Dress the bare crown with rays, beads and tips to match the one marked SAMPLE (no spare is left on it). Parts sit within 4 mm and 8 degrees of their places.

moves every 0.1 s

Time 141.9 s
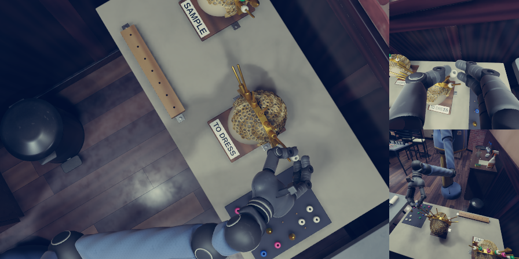C585 R556795259555557561560524423010t500482677i515512677m485518678e411825196

R497503502e501502495
R497503502e501503496
Re502502497
R498499500m500495498e503500498
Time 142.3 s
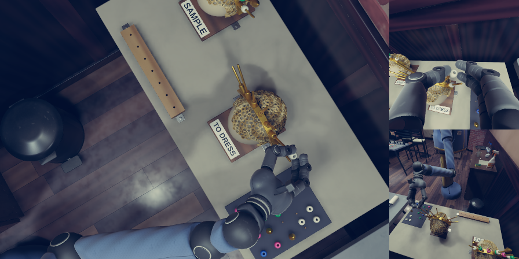C585 R556797261555557561560524423010t500482677i515512677m485518678e410826195

Rt500504499e503499499
Re503499499
Re504499499
hold
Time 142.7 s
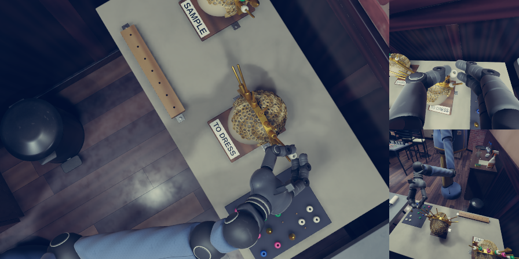C585 R556797261555557561560524423010t500482677i515512677m485518678e410826195

R498499499e503501498
R496507504e500504494
R493516509e496508489
R490522513e494511485
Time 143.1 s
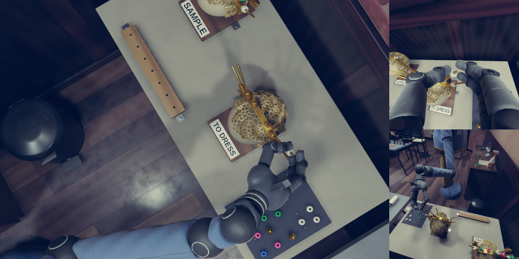C585 R554801264555558561560524423010t500482677i515512677m485518678e409827193

R489524513e494512484
R489523514e494511486
R490523513e494510487
R491520512e496507490
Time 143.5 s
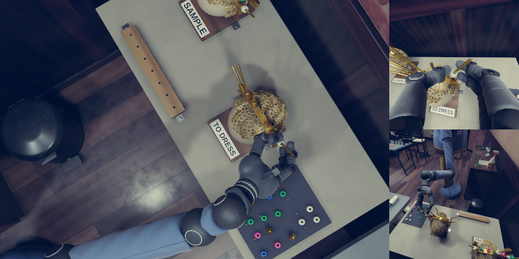C585 R550812270555558561559524423010t500482677i515512677m485518678e406832187

R493514508t500503499e498505492
R496506504e500502496
Rt500505498i500500499m500494498e501500499
Rt500503499i500501500m500495499
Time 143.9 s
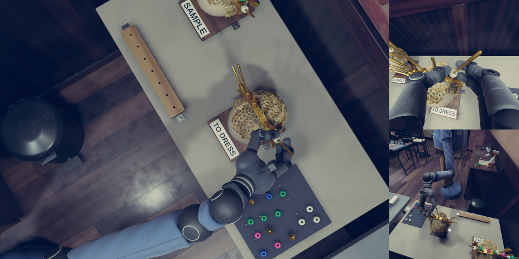C585 R549815272555557561560524423010t500482677i515512677m485518678e404834185

hold
Rm500496499
Rt500501500i500499500m500499499
Rt500499500i500500499m500501500
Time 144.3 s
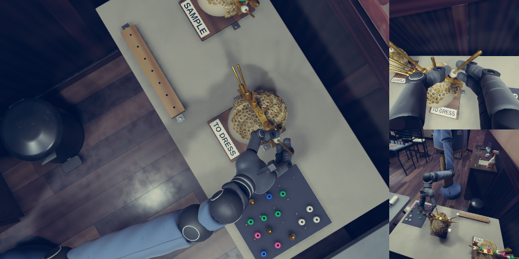C585 R549815272555557561560524423011t500482677i515512677m485518678e404834185

Rt500498500i500502500m500502500
Rt500497500i500504500m500503500
Rt500496500i500505501m500504500
R499498499t500496500i500507501
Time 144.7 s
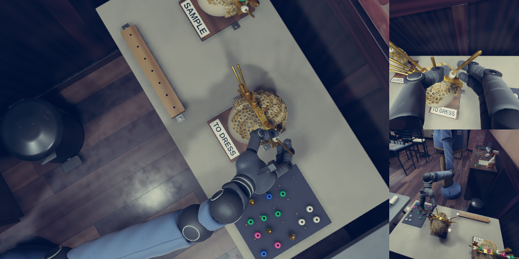C585 R549815272555557561560524423018t500478677i515516677m485522678e404834185

Ri500506501m500501500
hold
hold
Ri500502501
hold
Ri500501500
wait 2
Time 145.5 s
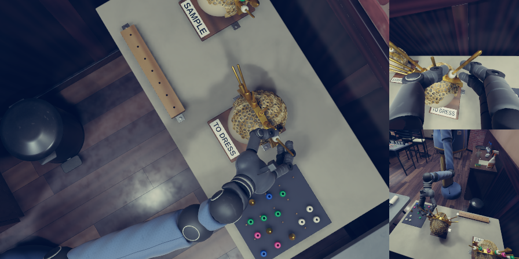C585 R549815272555557561560524423024t500476677i515522678m485522678e404834185

R494498488t500502500i500499500m500499500e495502500
R488498476e486504501
R484498468m500499500e479504503
R483499466500499499500i500499500e478503503
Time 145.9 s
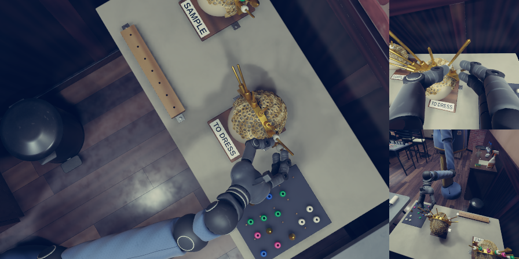C585 R545815264555557561560524424021t500478677i515522678m485521678e398835186

R483506466497499498500
R484516465494498496500
R485526466491497494500
R484533467489496492500
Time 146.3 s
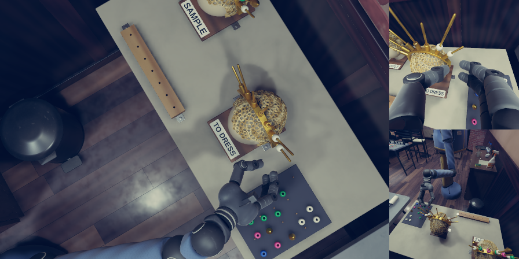C585 R539822250556559558563515424020t500478677i515521678m485521678e390841178

R484537468488496492500
R484537468488496491500e498524423
R485537468488496491500e501520418
R485537468488496491500e501514420
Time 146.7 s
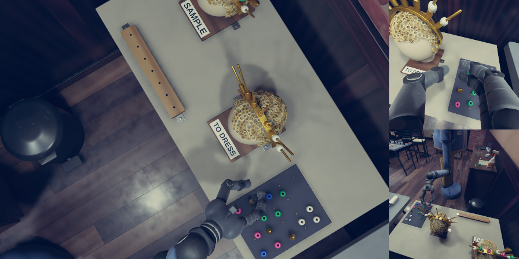C585 R532838237561561551568493427020t500478677i515521678m485521678e388851145

R485537469488496491500
R485537471488496492500
R488537476491497494500
R492535484494498496500e497500465
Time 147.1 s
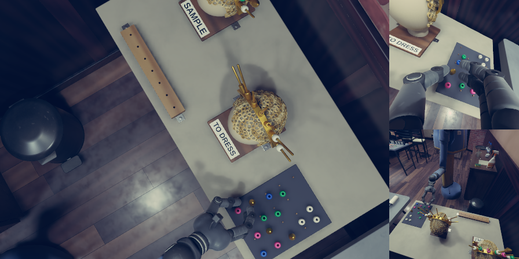C585 R527854225565562544569474433020t500478677i515521678m485521678e387853117

R495528492e498499480
R497519497499500499500e498500491
R498509499
hold
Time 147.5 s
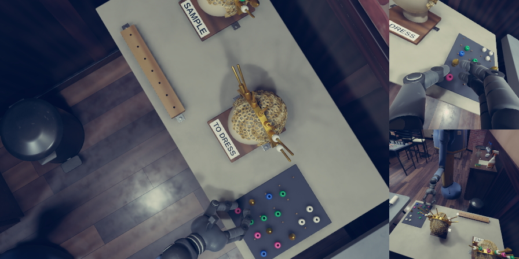C585 R526864223566562542569471434020t500478677i515521678m485521678e386853111

hold
hold
hold
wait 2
R500505500
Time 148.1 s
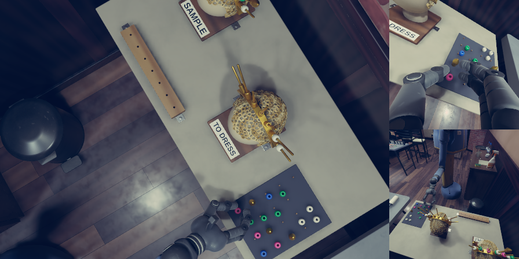C585 R526864223566562542569471434020t500478677i515521678m485521678e386853112

R500512500
R500513499500500499500
R499511499
R499509499
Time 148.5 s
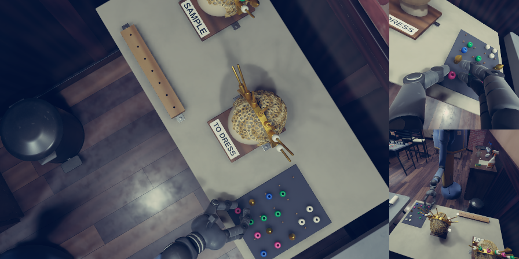C585 R526869224567561542569470434020t500478677i515521678m485521678e385853111

R499507499
R500504499
hold
hold
Rt500505500i500496500m500496500
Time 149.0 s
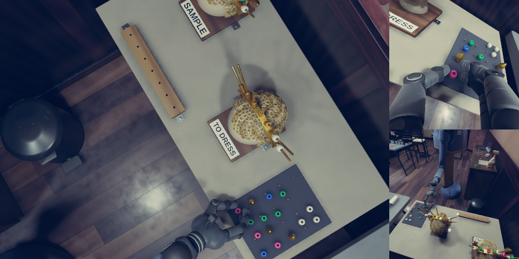C585 R526872224567561542569470434020t500478677i515521678m485521678e384853111

Ri500495500m500495500
Ri500495500m500495500
R499498499t500502499i500499499m500498499
Rt500506497i500498498m500495497
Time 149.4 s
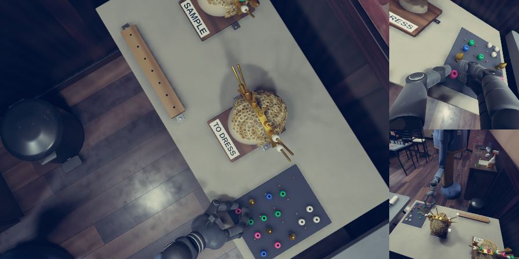C585 R526872224567561542569470434013t500482677i515516678m485519679e384853111

Rt500509496i500496498m500493497
R500496499t500505498i500499499m500495498
R500483499
R500469501t500503499i500501501
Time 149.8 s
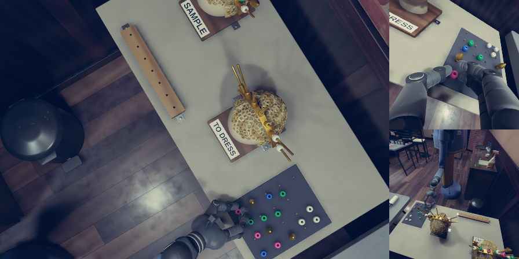C585 R526870224567561542569470434010t500484676i515514676m485518678e384853111

R500456509501501501500t500504499i500500501e514499512
R500450517502502502500e520498520
R501449525503502503500e523497527
R501450529503502503500e526496531
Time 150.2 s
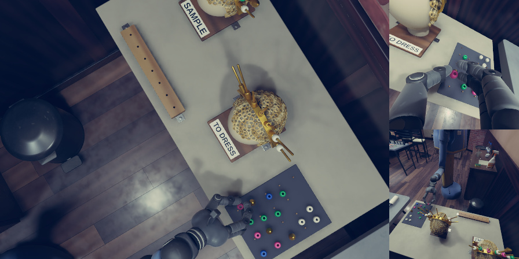C585 R526851230566562543568474432010t500484676i515515677m485519678e391853118

R501452532503503503500t500503499m500495499
R501451532504503503500
R502451531504503503500t500504499m500494499
R501450532504503503500i500499500
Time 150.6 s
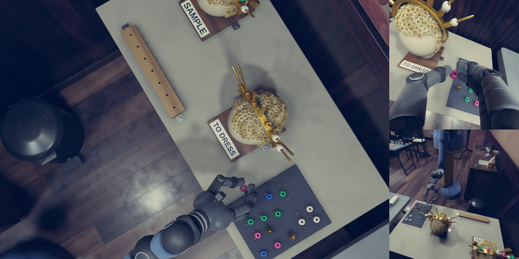C585 R527831243565562544567481428010t500483676i515514677m485519678e404850130

R502452531504503503500
R502452531504503503500
R501451531503503503500m500495498
R501450531504503503500
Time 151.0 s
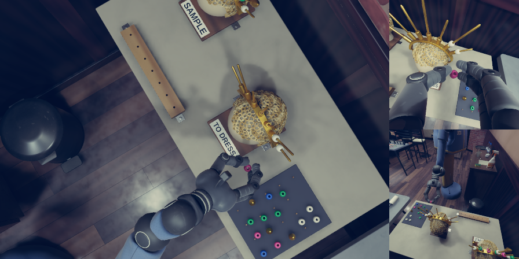C585 R528812257564563544564488424010t500483677i515514677m485518678e425842139

R501454529504502502500i500501500
R500459526503502502500t500503499
R500468519502501502500
R500476513502501502500
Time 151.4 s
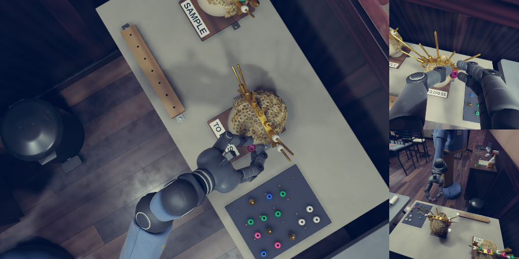C585 R529796267564563544562492422010t500483677i515514677m485518678e441832147

R499488507
R499494502
hold
hold
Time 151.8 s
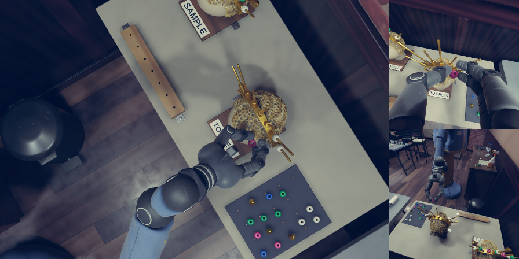C585 R529793270563563545561494421010t500483677i515514677m485518678e442831150

hold
hold
hold
R509499504
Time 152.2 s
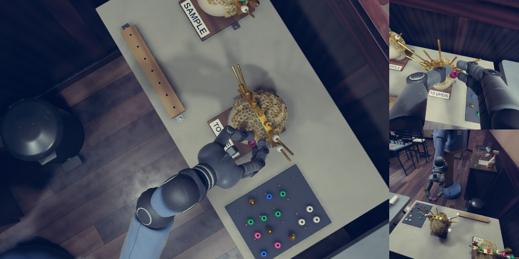C585 R529793270563563545561494421010t500483677i515514677m485518678e442831150

R520500509
R528501513501500499500e484500532
R529501514t500504498i500499500e486498531
R525501511t500505497m500494498e490497527
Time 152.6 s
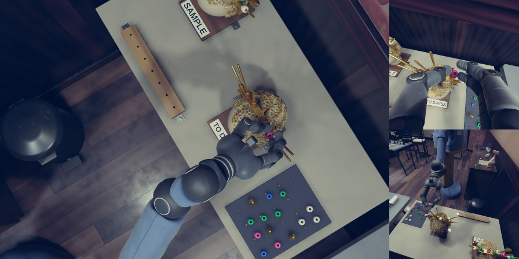C585 R541795275564563545561494421010t500483676i515514677m485518678e438830160

R518500508501500500500t500506497i500498499m500493498e493496521
R509501504t500508497i500497499m500492497
R503501502t500509497i500496499m500490497
R500503501t500506499i500499500m500492498
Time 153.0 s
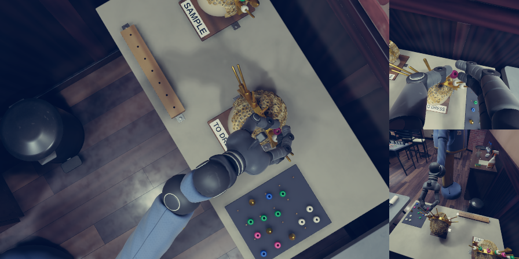C585 R545796277563563545562495421008t500485676i515512676m485519678e436829165

R499503500t500503499i500502500m500494498
R498503500t500502499i500503501
R498503500t500502499i500503501m500494498
R498503500
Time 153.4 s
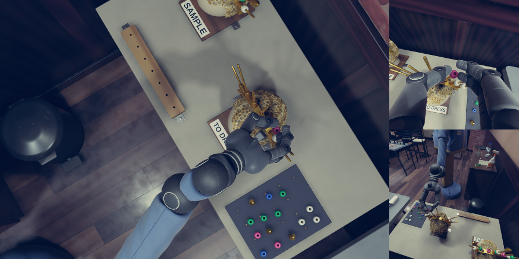C585 R545799278564562545562495421010t500483676i515514677m485518678e435830165

R498503500
R498501500
hold
hold
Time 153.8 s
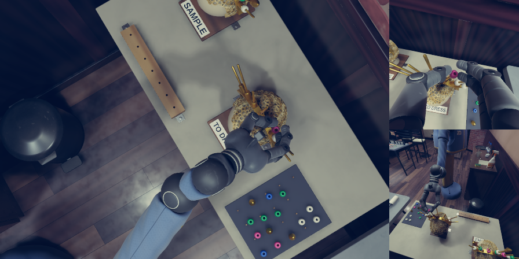C585 R545800279564562545561495421010t500483677i515514677m485518678e434830165

R497508502
R496519504
R495522505t500504498
R496517504
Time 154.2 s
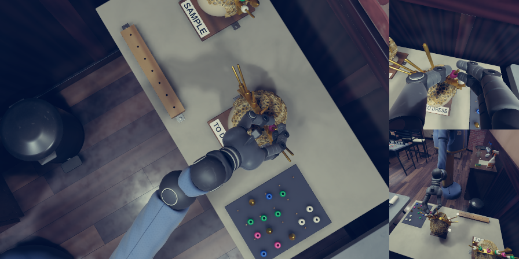C585 R544807281564562545561495421010t500484676i515514677m485518678e431832165

R497509502
Rt500504499
hold
hold
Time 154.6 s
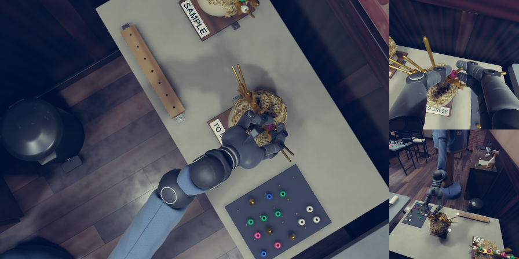C585 R543809281564562545561495421010t500483676i515514677m485518678e430833165

Rt500502499m500497499
Rt500500499m500500501
Rt500498500i500502500m500502500
Rt500497500i500503500m500503500
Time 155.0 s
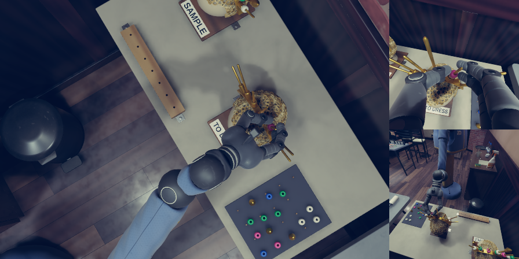C585 R543809281564562545561495421013t500482676i515515677m485520679e430833165

Rt500496500i500505500m500504499
Rt500496500
Rt500496500i500504501m500501500
Ri500503501
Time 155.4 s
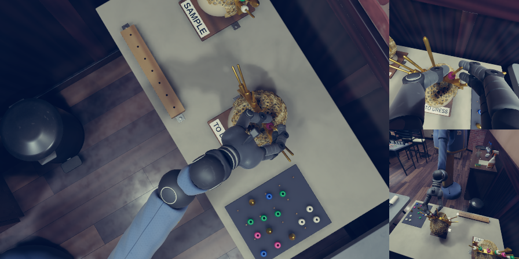C585 R543809281564562545561495421022t500477676i515520677m485523678e430833165

Ri500503501
hold
hold
R493495486t500502500i500498500m500498500
R487493474t500505499i500496499m500496499
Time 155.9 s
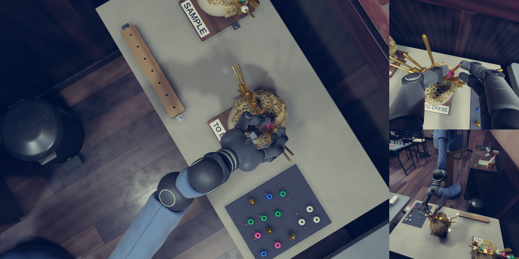C585 R542808278564562545561495421021t500477676i515521678m485522678e430834163

R483492465t500502500i500498500m500498500
R483494463500502500500t500499500i500501500
R488502463498506499500m500501500
R492511465497510499500
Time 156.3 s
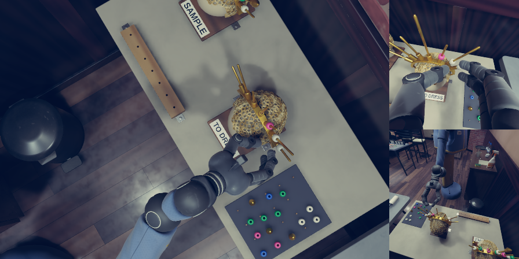C585 R536808263566562542557493418020t500478676i515521678m485520678e430837149

R497515468496512500500
R499517473496512500500
R501517477496512500500
R502517478496512500500
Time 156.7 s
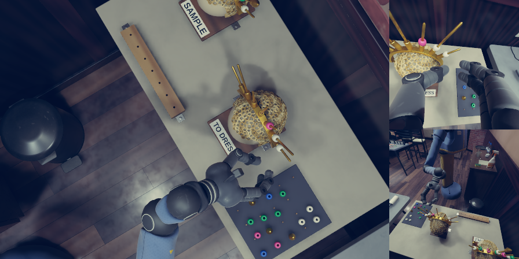C585 R536817252573563527543489410021t500477676i515521678m485521678e457824124

R505517480496513500500
R507519482496513501500e546454487
R510522483495514501500e535461496
R515527483495516501500e527467508
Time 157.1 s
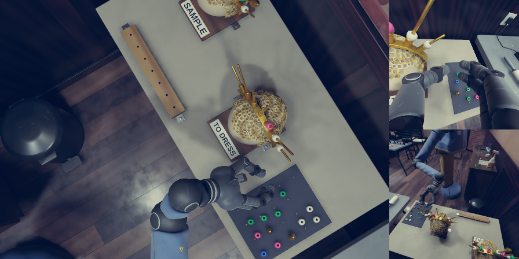C585 R540827245577564508524483404021t500477676i515521678m485521678e480801116

R521532485495518500500t500501500e519475521
R525536489494520500500e508488530
R529536491494520500500e499499536
R530535493495519501500
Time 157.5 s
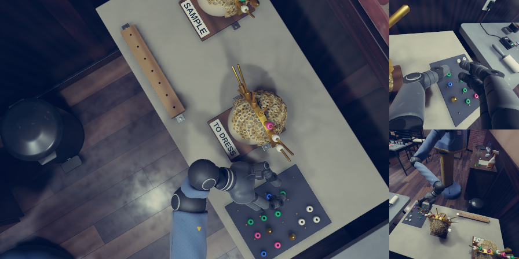C585 R552843239576562481496476403020t500478676i515521678m485521678e487791127

R528537493495518501500
R522539494496515500500
R516538496497510500500
R506531498499505500500
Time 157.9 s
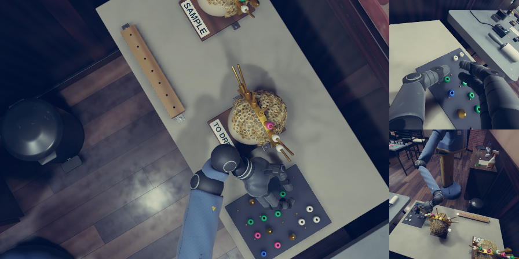C585 R561859237570561463477470407020t500478676i515521678m485521678e482796142

R501520498
R498509498
hold
R499498500
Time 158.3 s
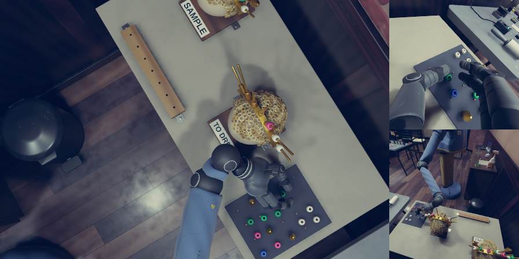C585 R561863237570561463477470407020t500478676i515521678m485521678e479799144

hold
hold
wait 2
R498506499
R498513499
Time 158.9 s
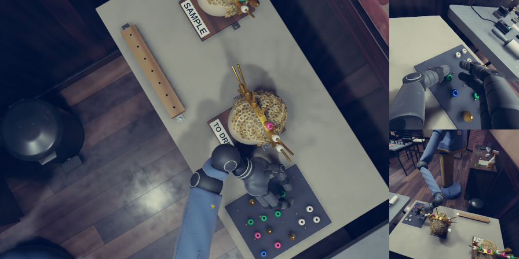C585 R561864237570561463477470407020t500478676i515521678m485521678e478800144

R498515499501500501500
R500510499
R499509499
R499508499
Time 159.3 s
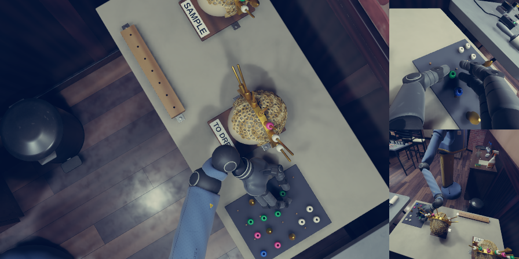C585 R561871237569562464477471407020t500478676i515521678m485521678e475804145

R499504499
hold
hold
Rt500504500i500495500m500495500
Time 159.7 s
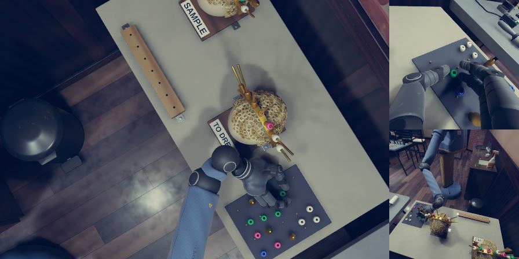C585 R561872237570562464477471407020t500479676i515521678m485521678e474805146

hold
Ri500495500
Rt500501500i500499500m500499500
Rt500505498i500497498m500496498
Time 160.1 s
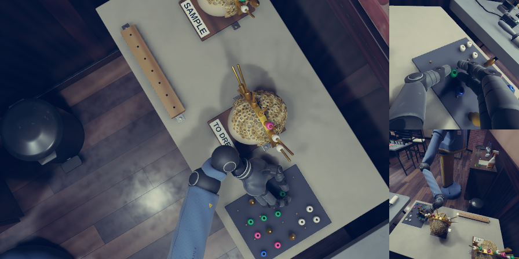C585 R561872237570562464478471407013t500481676i515516678m485518678e474805146

Rt500508496i500495497m500493497
R499490499t500504498i500498499m500496498
R499477500t500503499m500496499
R497462502500498499500m500495499
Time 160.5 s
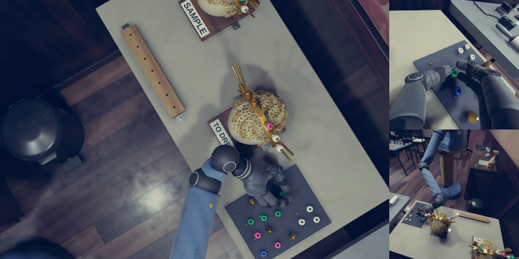C585 R560867237570562464478471407010t500483675i515514676m485518678e476803145

R493451507499495500500
R488447512499491500500t500505499i500499500m500494498
R484447517499488500500t500506498i500498499m500493497
R481450519499487500500t500507497i500497499m500492497
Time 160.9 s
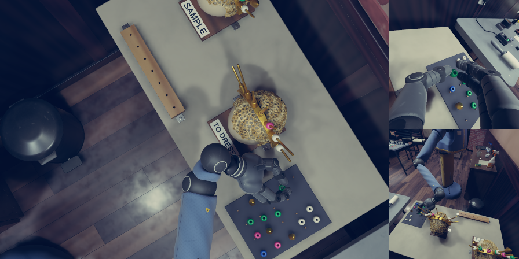C585 R555846243575561474491470405009t500483676i515513676m485517678e485792139

R480451521499487500500t500508497i500496499m500491497
R479451523499486500500t500509497m500490497
R478453523498486500500
R477454524499486500500i500498500e501499498
